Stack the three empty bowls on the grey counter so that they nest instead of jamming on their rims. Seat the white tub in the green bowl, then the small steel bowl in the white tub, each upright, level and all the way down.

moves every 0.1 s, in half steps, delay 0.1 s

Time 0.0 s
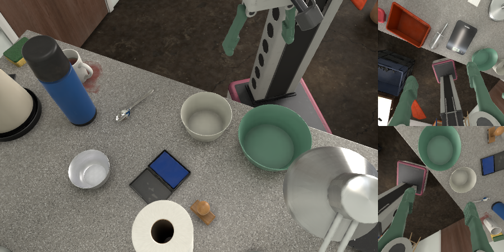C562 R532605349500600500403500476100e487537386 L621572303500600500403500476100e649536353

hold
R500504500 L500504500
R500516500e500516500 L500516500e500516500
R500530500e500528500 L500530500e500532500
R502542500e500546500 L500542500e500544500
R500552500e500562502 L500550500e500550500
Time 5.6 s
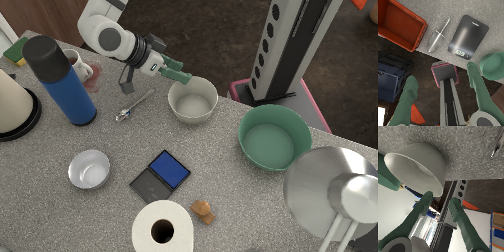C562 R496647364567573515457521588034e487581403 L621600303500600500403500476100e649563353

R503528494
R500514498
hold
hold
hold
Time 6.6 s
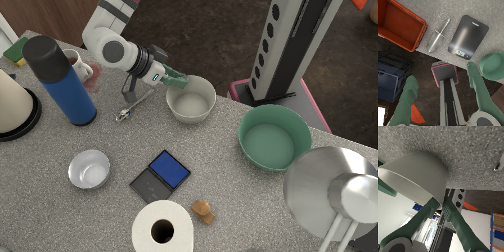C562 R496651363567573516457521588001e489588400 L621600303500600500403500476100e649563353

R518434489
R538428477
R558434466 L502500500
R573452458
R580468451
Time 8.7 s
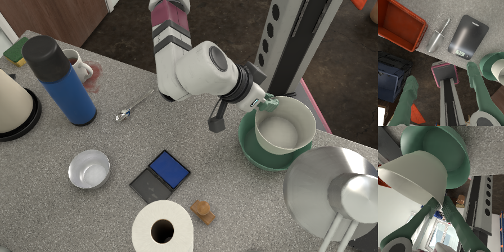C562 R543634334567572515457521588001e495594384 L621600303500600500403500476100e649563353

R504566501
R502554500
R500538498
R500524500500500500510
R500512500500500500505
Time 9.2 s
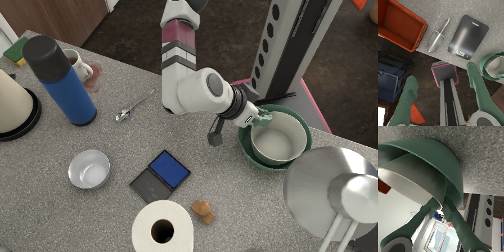C562 R544650334569571514458524587001e501605386 L621600303500600500403500476100e649563353

hold
hold
hold
hold
hold
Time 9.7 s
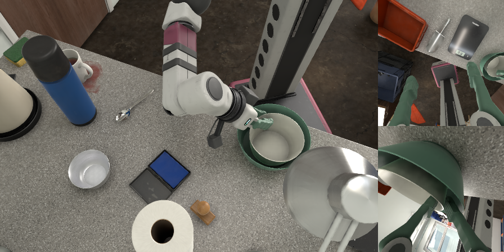C562 R544651334569571514458524587011e501605386 L621600303500600500403500476100e649563353

hold
hold
R499488504
R497472506500500502500
R489452506497500508500
R477436507494500513517
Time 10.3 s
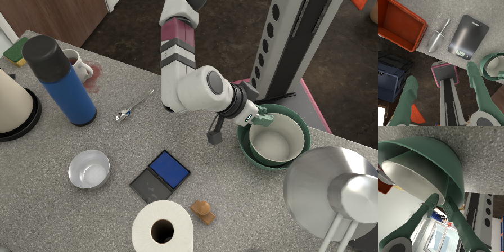C562 R543647335568573513457524587011e500603386 L621600303500600500403500476100e649563353

R450448497493502521500
R421468484490502529500
R407488474487502532500
R404500467487502532500
R404504467489502535500
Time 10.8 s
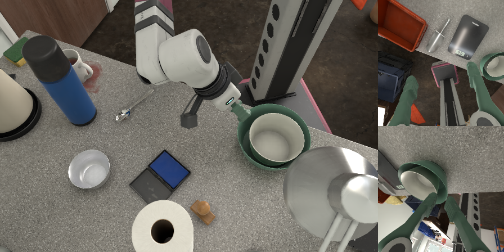C562 R525637332548588505453521586022e490584387 L621600303500600500403500476100e649563353

R404504467489502535500
R404504467487502534500
R402504467486502536500
R402504467486502536500
R402504467486502536500
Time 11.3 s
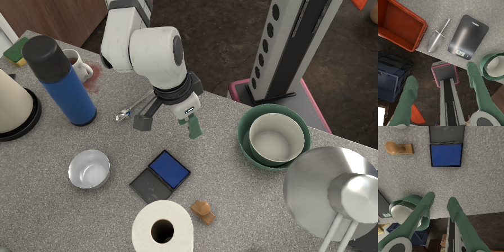C562 R498638323517598493449515585028e488575385 L621600303500600500403500476100e649563353

R402504467487502534500
R402504467487502534500
R402506467486502536500
R402508467486502536500
R404510467486502536500
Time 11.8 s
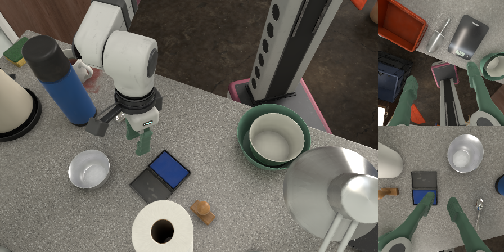C562 R471639314485597482446508584028e489575382 L621600303500600500403500476100e649563353

R406512468486502536500
R413514471487502532500
R423514474490502529500
R444512481492502523500
R469508489494502515500
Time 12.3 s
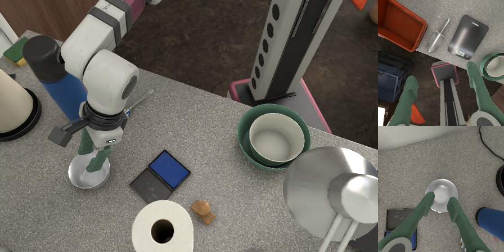C562 R447642306458587473447501585028e493581376 L621600303500600500403500476100e649563353

R487504494
hold
hold
hold
hold
R500512502
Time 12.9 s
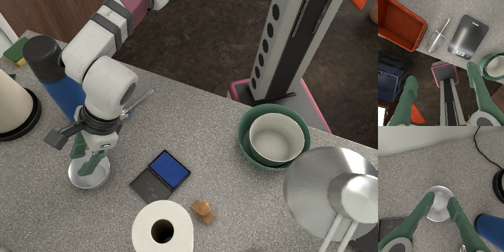C562 R444643305454584471447500585028e494583374 L621600303500600500403500476100e649563353

R502524502
R502540500
R500552500500500500526
R500544500
R500528502
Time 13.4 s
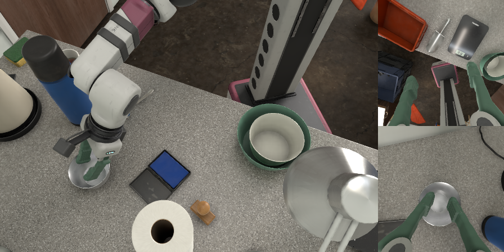C562 R444653305454584471447500585028e497587371 L621600303500600500403500476100e649563353

R500512502
hold
R502500500
hold
hold
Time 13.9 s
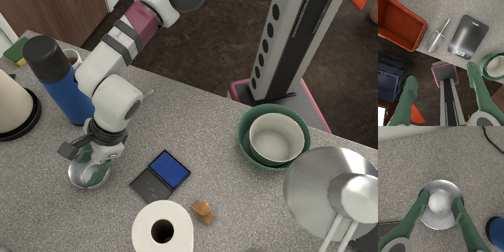C562 R444655305454584471447500585047e498589370 L621600303500600500403500476100e649563353

hold
hold
hold
R500486500500500500503
R504468501500498500500
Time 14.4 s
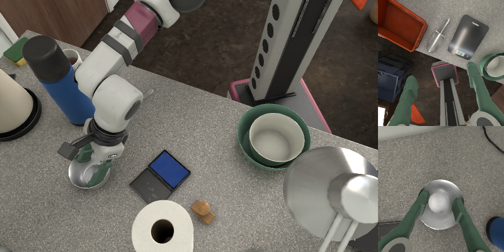C562 R444655305454584471447500585048e498589370 L621600303500600500403500476100e649563353

R516444502500490502500
R533426507500480502500
R561426511500472500500
R585436513500466498500
R601452515500462498500
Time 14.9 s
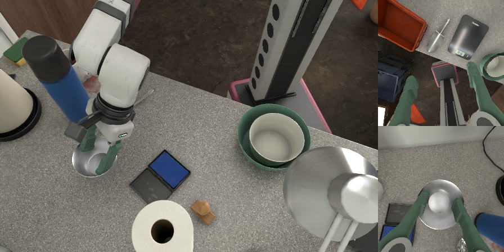C562 R454639307458583463434500575048e490579381 L621600303500600500403500476100e649563353

R611468517500462498500
R615482517500462498500
R617490518502462498500
R617496518502462498500
R617498518500460498500
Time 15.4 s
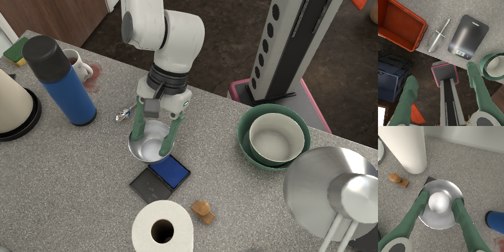C562 R484632311474584452412499547048e487557388 L621600303500600500403500476100e649563353

R616498520500460498500
R616498520500462498500
R615498517500462498500
R614500519500462498500
R614500519500462498500
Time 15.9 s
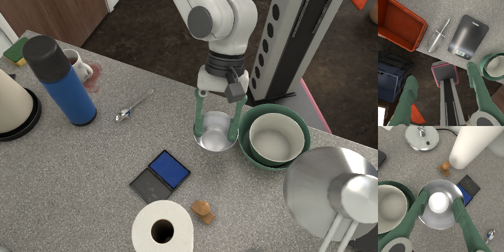C562 R516632316493584446401500513048e487555387 L621600303500600500403500476100e649563353

R612500519500462498500
R606500518500464500500
R597498517500468500500
R569498510500476498500
R542500506500486498500
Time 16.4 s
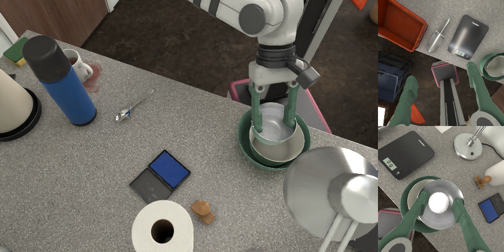C562 R544632321511584447402500480048e489580386 L621600303500600500403500476100e649563353

R519500505500494500500
hold
R500500500
R500500500
hold
R500504500
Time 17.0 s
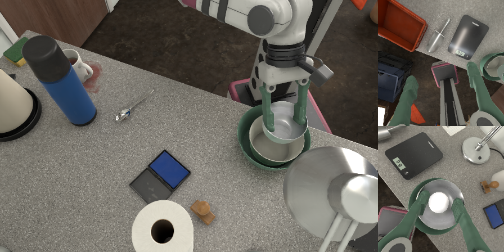C562 R548632322513584447403500476048e491587385 L621600303500600500403500476100e649563353

R500516500
R500532502
R500556502
R500570502
R500564502
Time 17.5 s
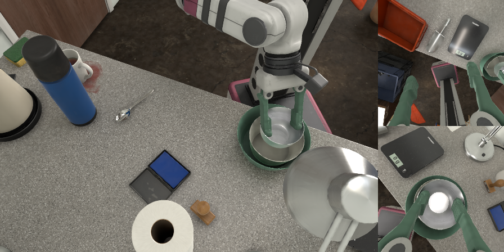C562 R548640322513584447403500476048e494595388 L621600303500600500403500476100e649563353

R502548502
R502532502
R500518502
R500506500
hold
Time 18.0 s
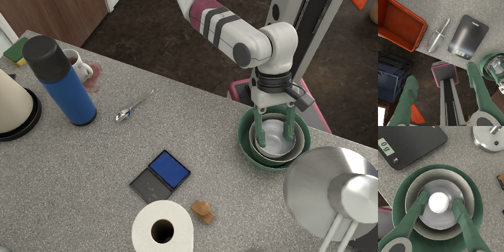C562 R548652322513584447403500476048e500607395 L621600303500600500403500476100e649563353

hold
R500502500500500500490
R500502500500500500490
R500502500500500500490
hold
R500502500500500500489
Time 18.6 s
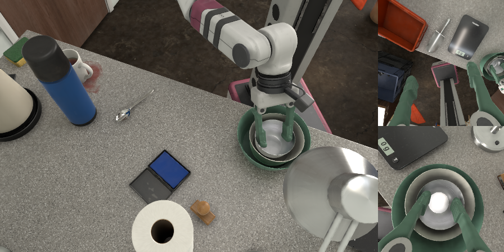C562 R548653322513584447403500476039e500607395 L621600303500600500403500476100e649563353

hold
hold
hold
hold
hold
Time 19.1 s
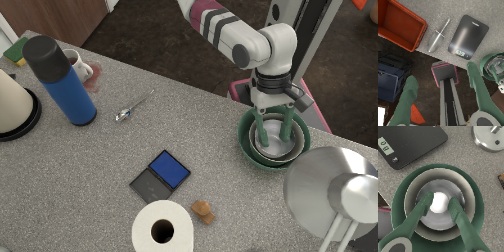C562 R548653322514584447403500476031e500607395 L621600303500600500403500476100e649563353

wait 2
R500486500
R500470500
R500444502
R501424508500500500540
R504422525500500500540
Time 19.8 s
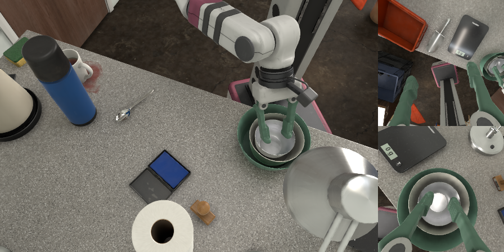C562 R548646322514584447403500476031e496601392 L621600303500600500403500476100e649563353

R506430539500500500540
R504452539500500500540
R504476529502500498540
R502492514502500498540
R501498504500500500540
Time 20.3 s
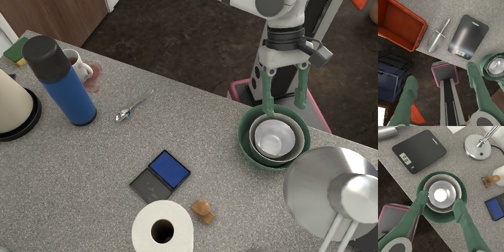C562 R549630330513584447403501476056e488578386 L621600303500600500403500476100e649563353

R500500500500500500535
hold
hold
hold
hold
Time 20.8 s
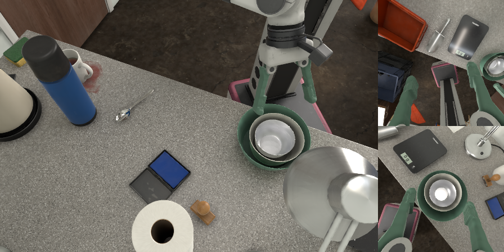C562 R549630331514584448403501476100e488577386 L621600303500600500403500476100e649563353

hold
hold
hold
hold
hold
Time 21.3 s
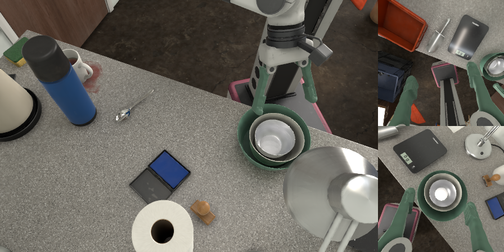C562 R549630331514584448403501476100e488577386 L621600303500600500403500476100e649563353

hold
hold
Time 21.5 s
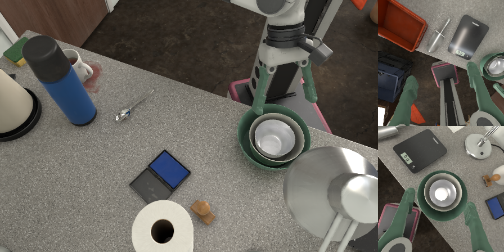C562 R549630331514584448403501476100e488577386 L621600303500600500403500476100e649563353

hold
hold
hold
hold
hold
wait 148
done
